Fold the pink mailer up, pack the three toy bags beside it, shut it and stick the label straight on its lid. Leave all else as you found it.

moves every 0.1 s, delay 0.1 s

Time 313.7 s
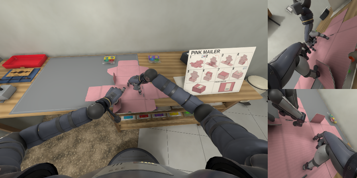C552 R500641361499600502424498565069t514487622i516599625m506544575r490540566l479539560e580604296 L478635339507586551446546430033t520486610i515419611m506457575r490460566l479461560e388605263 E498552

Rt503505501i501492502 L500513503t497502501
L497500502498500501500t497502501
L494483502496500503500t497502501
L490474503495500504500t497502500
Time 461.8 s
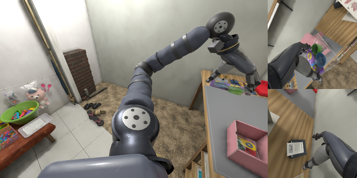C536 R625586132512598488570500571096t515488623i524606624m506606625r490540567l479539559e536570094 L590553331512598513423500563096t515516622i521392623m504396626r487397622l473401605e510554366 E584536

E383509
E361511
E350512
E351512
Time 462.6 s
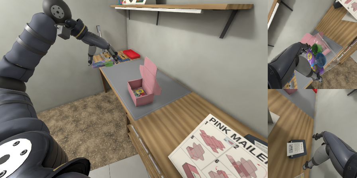C540 R646585287517598504474500597096t515488623i524606624m506606625r490540567l479539559e633568191 L457551358494598517406500466096t515516622i521392623m504396626r487397622l473401605e386553308 E525540

hold
hold
hold
hold
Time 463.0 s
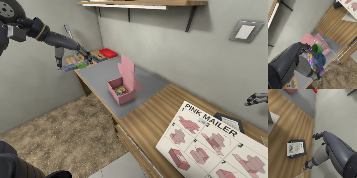C541 R635584310516598507459500591096t515488623i524606624m506606625r490540567l479539559e637568213 L436551349492598516413500451096t515516622i521392623m504396626r487397622l473401605e375552288 E516541

hold
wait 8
R516516496499509501500t500507501i500495501m500494500
R533532492499518503500
R541539490498522504500t500506501i500494500m500494500
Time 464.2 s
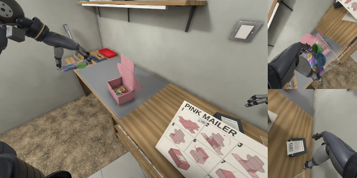C541 R639589309516599505467501594096t515491624i524603625m506603625r490540567l479539559e637567211 L436551349492598516413500451096t515516622i521392623m504396626r487397622l473401605e375552288 E516541

R541538490499522504500t500505501i500498500m500498500
R540538491499522503500t500501500i500498500m500498500
R539538491499522503500
R539538491499522504500t500499500
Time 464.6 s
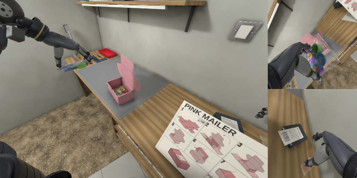C541 R656605304510599499499501600087t515497624i524599625m506599625r490540567l479539559e637562204 L436551349492598516413500451096t515516622i521392623m504396626r487397622l473401605e375552288 E516541

R540539490500522504500
R540539490501522503500 Lt500487503m500508501r500504501
R540539490500521503500
R540538490500521503500
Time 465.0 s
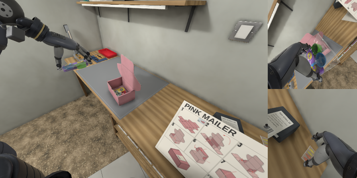C541 R673622300503600496531502595088t515496624i524598625m506599625r490540567l479539559e636566204 L436551349492598516413500451096t515516622i521392623m504396626r487398622l473401605e375552288 E516541

R536536491501520503500
R522522495501513502500
R508508499500505500500
hold
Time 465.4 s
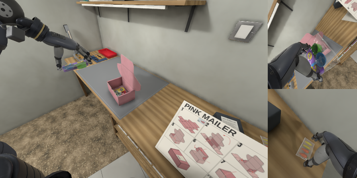C541 R685634297498600497552504585088t515496624i524598625m506599625r490540567l479539559e635575209 L436551349492598516413500451096t516515622i521392623m504396626r487398622l473401605e375552288 E516541

Lt497487503r501503501
hold
hold
R500499500
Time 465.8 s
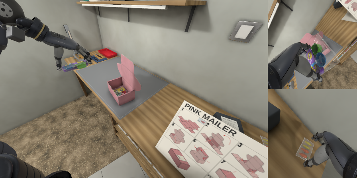C541 R685634297498600497552504585088t515496624i524598625m506599625r490540567l479539559e635575209 L436551349492598516413500451096t515516622i521392623m504396626r488397623l473401605e375552288 E516541

R499498500
hold
hold
hold
R501514500
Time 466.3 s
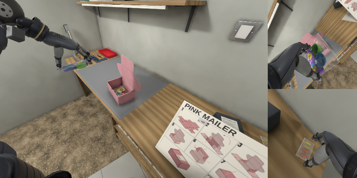C541 R685634297498600497552504585088t515496624i524598625m506599625r490540567l479539559e635575209 L436551349492598516413500451096t514516622i521392623m504396626r488397623l473401605e375552288 E516541

R502526501
R501525501
R501515500
hold
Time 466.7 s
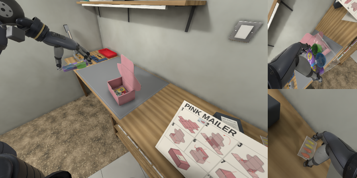C541 R685642297498600497552504585088t515496624i524598625m506599625r490540567l479539559e634580210 L436551349492598516413500451096t514516622i521392623m504396626r488397623l473401605e375552288 E516541

hold
hold
R500501500
hold
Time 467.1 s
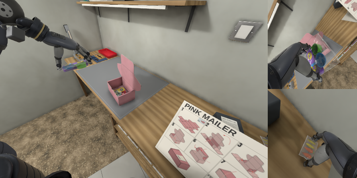C541 R685643297498600497552503585088t515496624i524598625m506599625r490540567l479539559e634580211 L436551349492598516413500451096t514516622i521392623m504396626r488397623l473401605e375552288 E516541

Lt499487503r500503501
hold
R500500500501500500500t500502500i500499500m500498500
R500501501502500500500t500508501i500496501m500496501r500501498l500500499
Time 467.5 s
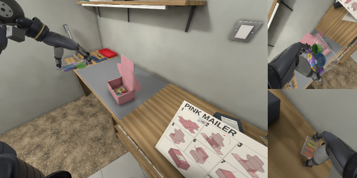C541 R685643297499600497552503585088t515496624i524598625m506599625r490540567l479539559e634580211 L436551349492598516413500451096t515516622i521392623m504396626r487397623l473401605e375552288 E516541

R501502502503500499500t500512501i500494501m500493500r500500497l500500497
R502501503t500515501i500492501m500492500r500500497l501500497
R502500503500500500500t500507500i500495500m500495500r500500497
R502500503t500499500i500499500m500500501r500500497l501501498
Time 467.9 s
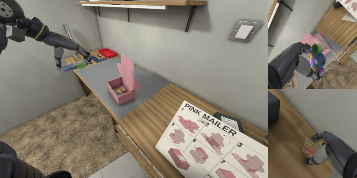C541 R686644298499600500552500585071t515506625i524593626m506592625r490540564l479539557e633581210 L436551349492598516413500451096t515516622i521392623m504396626r487397623l473401605e375552288 E516541

R501501503t500500499i500496499m500497500r500500497
R501501503t500502500r500501498l500501498
R502500503499500501500i500497500
R502499503t500505500i500496500m500496500
